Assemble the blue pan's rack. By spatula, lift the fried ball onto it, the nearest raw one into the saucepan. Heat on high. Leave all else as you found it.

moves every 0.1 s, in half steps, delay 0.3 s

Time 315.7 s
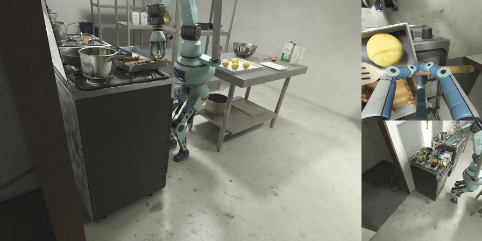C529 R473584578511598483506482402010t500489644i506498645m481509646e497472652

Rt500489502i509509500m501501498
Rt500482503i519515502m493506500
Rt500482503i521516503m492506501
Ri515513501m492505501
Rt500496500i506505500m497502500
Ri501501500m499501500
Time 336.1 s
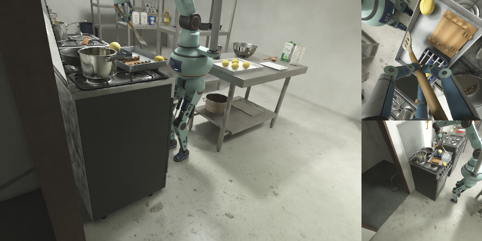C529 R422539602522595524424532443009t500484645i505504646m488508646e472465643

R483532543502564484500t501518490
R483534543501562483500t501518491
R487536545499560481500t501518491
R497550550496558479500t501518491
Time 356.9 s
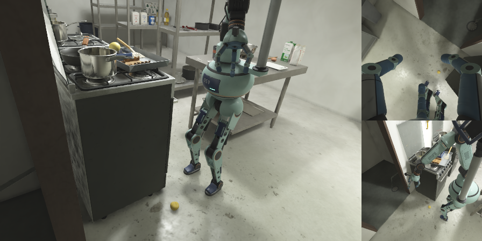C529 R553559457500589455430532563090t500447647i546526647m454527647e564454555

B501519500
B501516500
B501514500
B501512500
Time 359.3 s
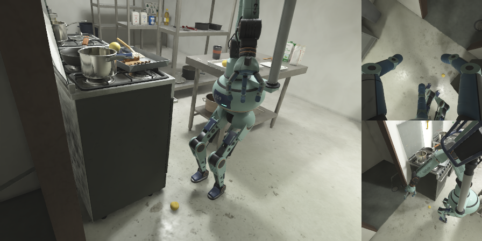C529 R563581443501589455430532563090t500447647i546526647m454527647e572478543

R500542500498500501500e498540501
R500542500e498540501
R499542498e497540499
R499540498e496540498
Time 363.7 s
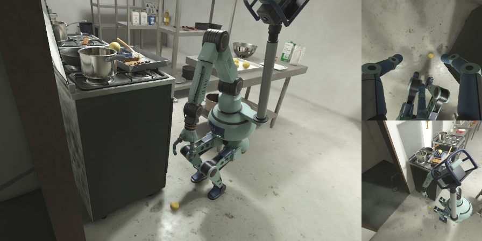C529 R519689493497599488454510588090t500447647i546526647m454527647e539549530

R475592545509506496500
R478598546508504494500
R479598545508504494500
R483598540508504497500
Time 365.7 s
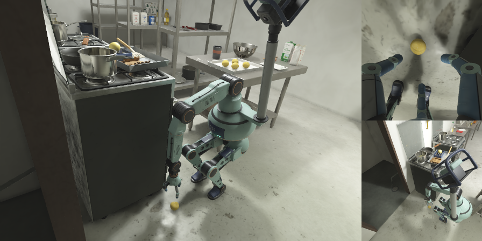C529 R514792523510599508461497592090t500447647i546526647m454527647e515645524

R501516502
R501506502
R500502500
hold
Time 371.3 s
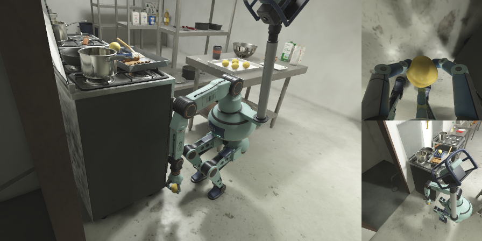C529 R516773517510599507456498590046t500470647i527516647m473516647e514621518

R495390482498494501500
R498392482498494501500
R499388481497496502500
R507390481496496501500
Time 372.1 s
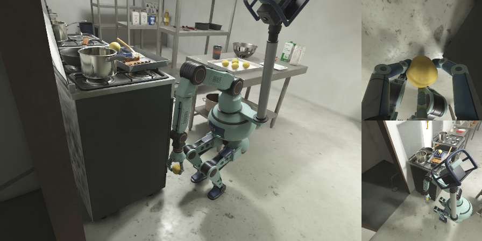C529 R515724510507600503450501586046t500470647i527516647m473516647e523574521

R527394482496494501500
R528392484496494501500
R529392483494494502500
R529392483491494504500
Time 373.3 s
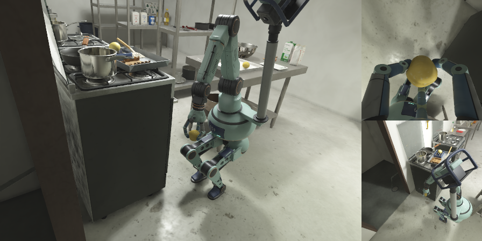C529 R532654498498599484438511578046t500470647i527516647m473516647e562525559

R508468494494498502500
R503484498
hold
hold
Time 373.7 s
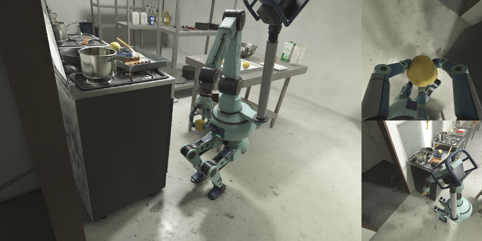C529 R536640496495597476435514575046t500470647i527516647m473516647e569522569

hold
R500498500
R500492500e500494500
R500484500e503486501
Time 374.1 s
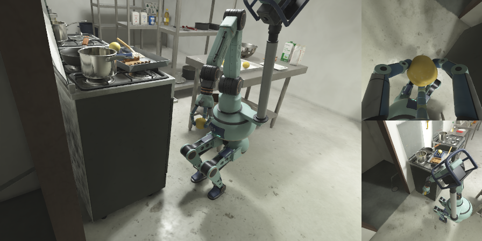C529 R536639496495597476435515575046t500470647i527516647m473516647e569522570

R500476500e503478501
R500468500e504470499
R501458502e506462501
R503450501e509456503
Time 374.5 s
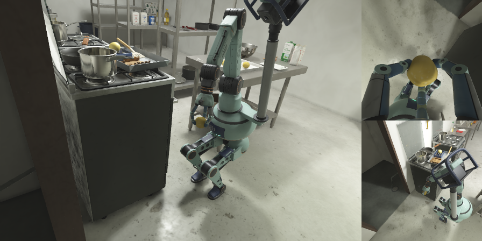C529 R536636496495597476435515575046t500470647i527516647m473516647e570519570

R502444499e511456505
R500450500e508456502
R500458500e505456497
R500460500e504456495
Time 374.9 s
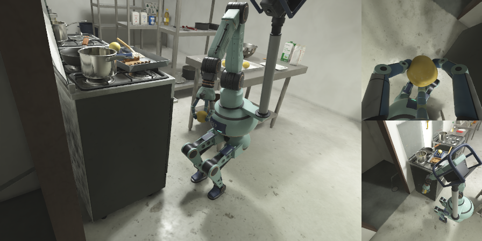C529 R536627496495597476435515575046t500470647i527516647m473516647e571510571

R499460498e505456497
R497458499e505456497
R498462501e502458496
R500458500e503456498
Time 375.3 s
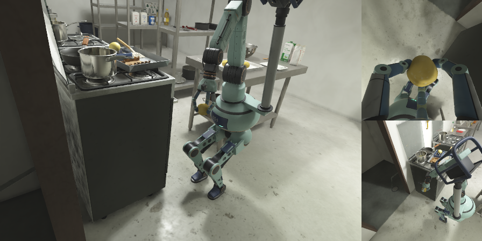C529 R536617496495597476435515575046t500470647i527516647m473516647e572501570

R500460500e503458498
R499458498e503458498
R499460498e502460499
R500460500e502460499
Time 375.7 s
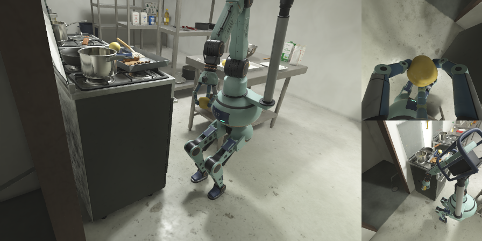C529 R536608495495597476435515575046t500470647i527516647m473516647e573492569

R500460500e503460501
R500458500e503460501
R499460498e502460499
R499458498e502460499
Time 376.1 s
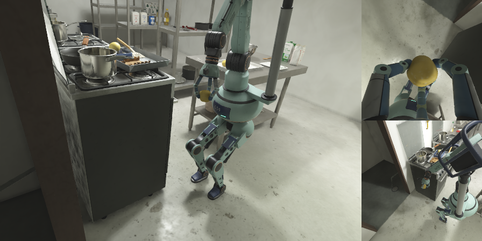C529 R536599495495597476435515575046t500470647i527516647m473516647e573483569

R500460500e500460500
R500460500e500460500
R500458500e500458500
R498456501e501456502
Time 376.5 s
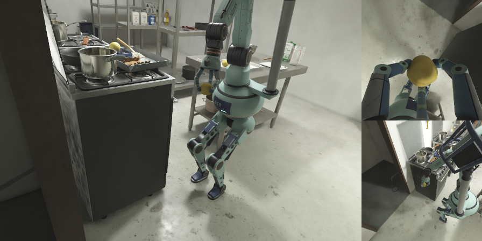C529 R536590495495597476435515575046t500470647i527516647m473516647e574475569

R497456499e500456500
R499458498e499456498
R500460500e499456498
R500460500e501454497
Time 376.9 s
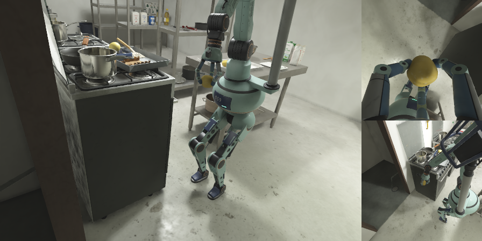C529 R536581495495597476435515575046t500470647i527516647m473516647e574465569

R499458498498500501500e499454496
R499460498e498452494
R500466500e496452491
R501476502e494458487
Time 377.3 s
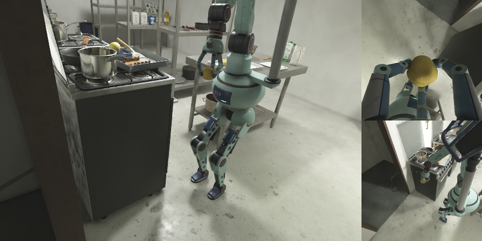C529 R536572495495597476435515575046t500470647i527516647m473516647e574456568

R501486502502500499500e496474491
R502494503e498488497
R505498504
hold
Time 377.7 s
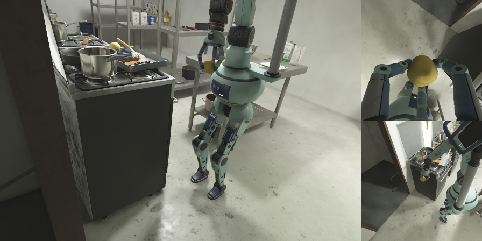C529 R535566495494597475435515575046t500470647i527516647m473516647e573447566

R500496500
hold
hold
hold
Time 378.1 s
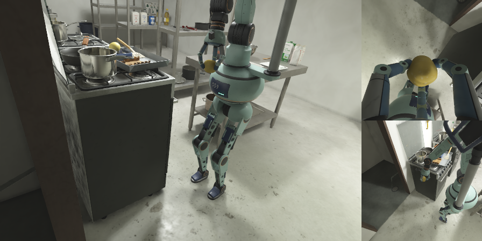C529 R536566496495597476435515575046t500470647i527516647m473516647e573447566

hold
hold
B500497500
B500494500
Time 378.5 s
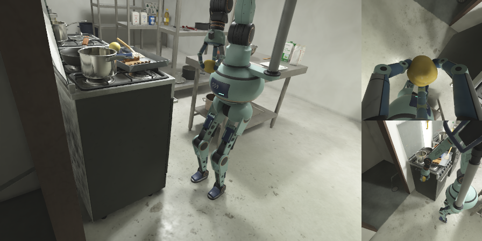C529 R536566495495597476435515575046t500470647i527516647m473516647e573447566

B499491500
B499488500
B499485500
B499483500
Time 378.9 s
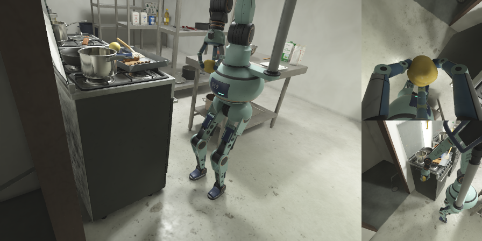C529 R535566497495597476435515575046t500470647i527516647m473516647e571447568

B499481500
B499478500
B499475499
B499474499
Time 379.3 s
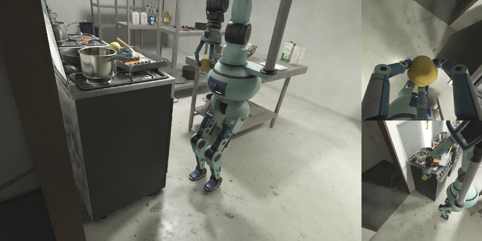C529 R531566502495597476435515575046t500470647i527516647m473516647e567447573

B498472500
B498469500
B498468500
B498466500
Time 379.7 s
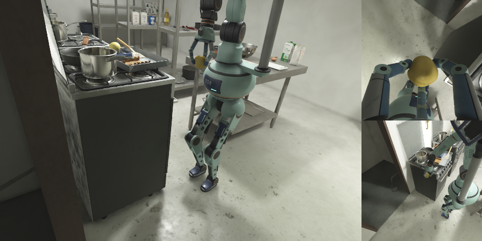C529 R525566511495597476436515575046t500470647i527516647m473516647e561447583

B498465500
B498464499
B498463499
B498461500
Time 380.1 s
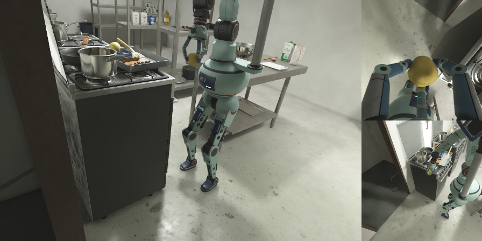C529 R517566523495597476436515575046t500470647i527516647m473516647e553447595

B498461500
B498461500
B498460500
B498460500
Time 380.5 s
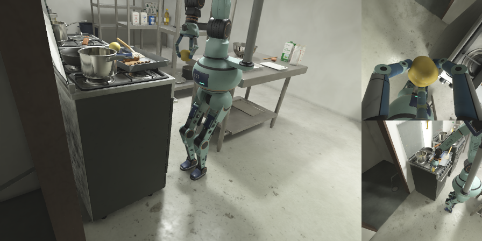C529 R507566537495597476436515575046t500470647i527516647m473516647e543447609

B498460499
B498461499
B498461500
B498461500
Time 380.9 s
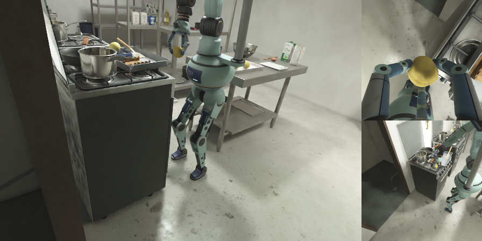C529 R498566551495597476436515575046t500470647i527516647m473516647e533447623

B498463500
B498464500
B498465500
B498467499
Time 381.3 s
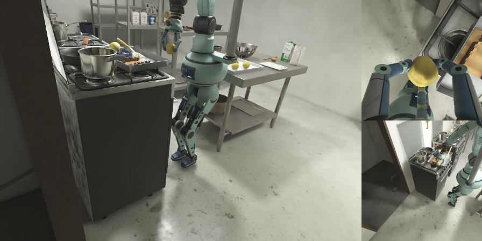C529 R488566565495597476436515575046t500470647i527516647m473516647e524447637

B498468499
B498470500
B498472500
B499475500
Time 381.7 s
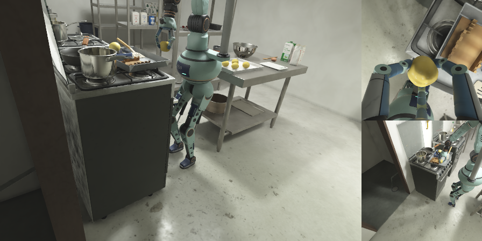C529 R479566578495597476436515575046t500470647i527516647m473516647e516447649

B499477500
B499479500
B499482500
B499485500
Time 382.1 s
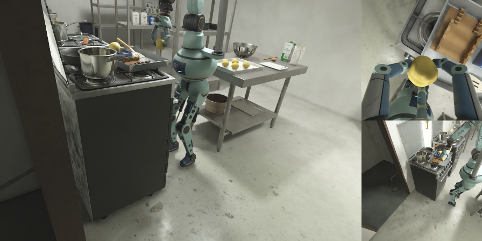C529 R473566588495597476436515575046t500470647i527516647m473516647e509447659

B499487500
B500489500
B500492500
B500495499
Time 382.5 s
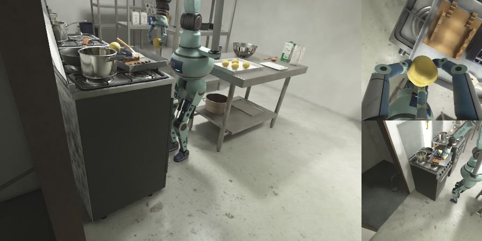C529 R469566594495597476436515575046t500470647i527516647m473516647e505447664

hold
hold
hold
hold
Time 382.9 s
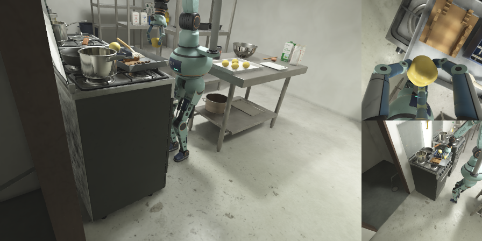C529 R466566596495597476436515575046t500470647i527516647m473516647e504447666

hold
R500508500503498501500
R499520498507494500500
R498540497512490499500
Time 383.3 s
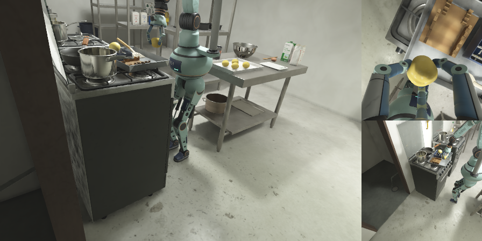C529 R467566596495597476436515575046t500470647i527516647m473516647e504447666

R497554495514488500500
R498562497517486501500
R498560497516486499500
R498554497513488498500
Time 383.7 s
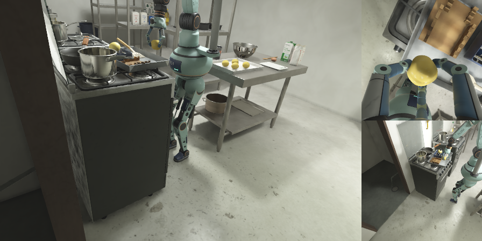C529 R466572596496598482432511573046t500470647i527516647m473516647e499449658

R499544498508492502500
R500532500
R500524500500500500500
R498516501
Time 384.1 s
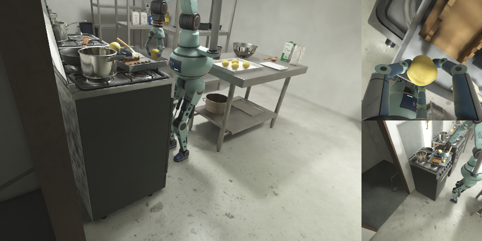C529 R466584596498600493426503567046t500470647i527516647m473516647e493454647

R498508501
R501504502
hold
hold
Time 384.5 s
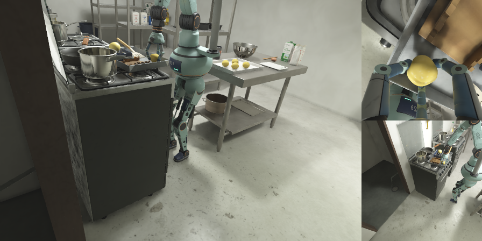C529 R466589596498600493425503566046t500470647i527516647m473516647e491456644

hold
Rt500499500i500500499m500500499
Rt500494500i505503500m495503500
Rt500488500i510506500m490506500
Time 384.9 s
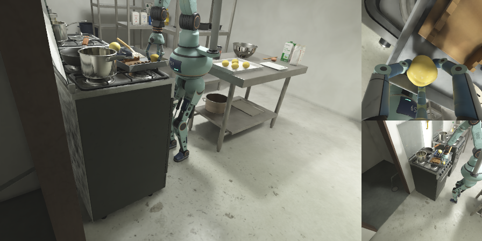C529 R466589596498600493425503566046t500470647i527516647m473516647e491456644

Rt500487500i511506500m490506500
Ri508505500m492505500
Ri504502500m496502500
hold
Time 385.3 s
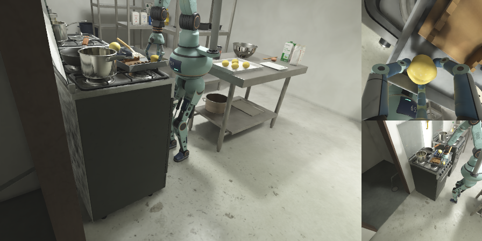C529 R466589596498600493425503566062t500461647i533519647m466519647e491456644

hold
hold
hold
R500490500
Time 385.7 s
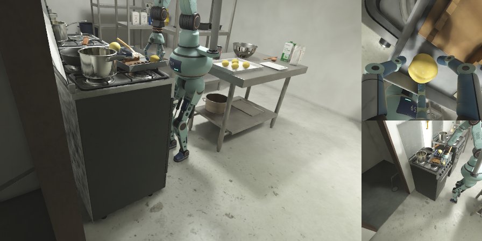C529 R466589596498600493425503566074t500455647i539522647m461522647e491456644

R500478500
R498460501
R493446504t500506500i495497500m505497500
R480440520t500502500i498499500m502499500
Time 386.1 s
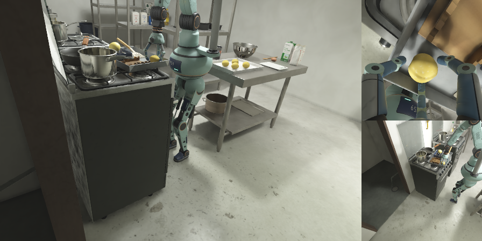C529 R466588596498600493425503566074t500455647i539522647m461522647e492455645

R463442539t500505499i493496499m507496499
R445450555499500498500t500505500i495497500m505498500
R431458570496500493500m504498500
R422472578490500485500t500504500i496498500m504498500
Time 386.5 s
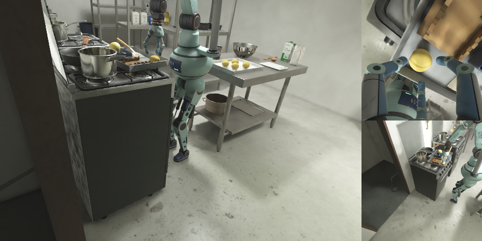C529 R463576599497600493425503566068t500458647i536521647m464521647e496450655

R419486580484502479500t500501500i499500500m501499500
R417496581481502474500t500504499i494497499m505497499
R417502581478500471500t500503500i498499500m502499500
R417504581477500469500t500503499i496497499m504498499
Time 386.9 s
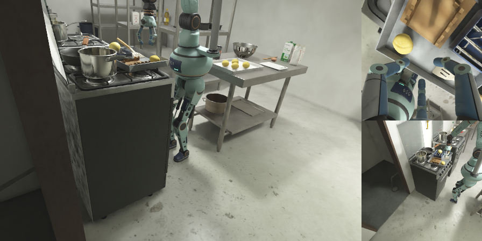C529 R449569614506599486426514566055t500464647i531518647m469518647e494449664

R417506584475502469500t500499500i501500500m500500501
R420506582476502471500t500500501
R422506581477500469500t500500501
R422508581477500469500
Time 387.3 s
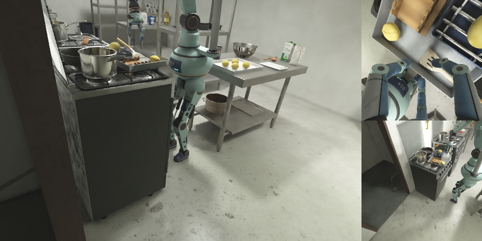C529 R432568631527591469433541562048t500467646i527516646m472516646e475455667

R424512577477502469500
R438524563481502474500
R458538542486500483500
R481548518494500492500
